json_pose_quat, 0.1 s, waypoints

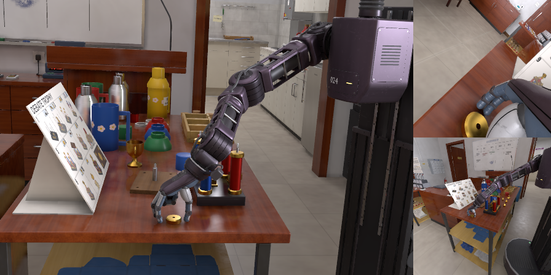R 616 26 772, 0 0 -100, 96 -30 0, 50, tips 13 8 105, 20 71 105, 5 70 105, -9 34 56, -18 33 50. Base. Camera 1051 1065 1245, -43 -87 -23, -90 43 5
{"arm": {"position": [0.616, 0.026, 0.772], "rotation": [0.000, 0.805, 0.593, -0.002], "gripper": 0.050, "thumb": [0.013, 0.008, 0.105], "index": [0.020, 0.071, 0.105], "middle": [0.005, 0.070, 0.105], "ring": [-0.009, 0.034, 0.056], "little": [-0.018, 0.033, 0.050]}, "base": [0.000, 0.000, 0.000]}

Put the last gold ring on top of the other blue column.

{"arm": {"rotation": [0.001, 0.805, 0.593, -0.001], "gripper": 0.047, "thumb": [0.013, 0.010, 0.105], "index": [0.020, 0.068, 0.105], "middle": [0.005, 0.068, 0.105], "little": [-0.018, 0.033, 0.049]}, "base": [0.000, 0.001, 0.000]}
